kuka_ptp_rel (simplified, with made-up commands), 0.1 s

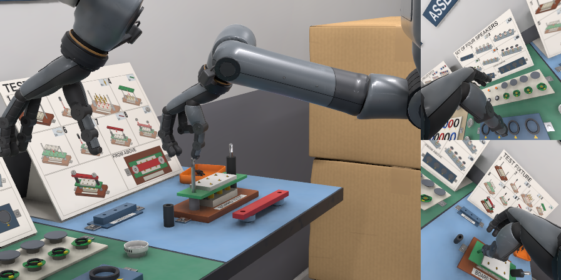R joints -7 20 -1 114 3 -72 28, 504 -372 135, 0 -1 -100, 94 -35 1, 31, tips 17 23 123, 26 71 124, 6 70 125, -13 40 67. L joints 83 35 -85 82 -126 63 -104, 606 -30 217, 0 0 -100, -100 1 0, 96, tips 17 13 122, 29 -106 123, 6 -107 125, -18 -107 121. Torso joints 776. Camera 181 862 419, 21 -96 -20, -98 -21 -3

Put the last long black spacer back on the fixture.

R: PTP_REL {A1 0.54, A2 -1.19, A3 -1.68, A4 -2.08, A5 -1.75, A6 1.63, A7 1.16}
R: GRIP(31.0)
L: PTP_REL {A1 0.02, A2 -0.05, A3 0.00, A4 -0.03, A5 -0.01, A6 0.03, A7 0.01}
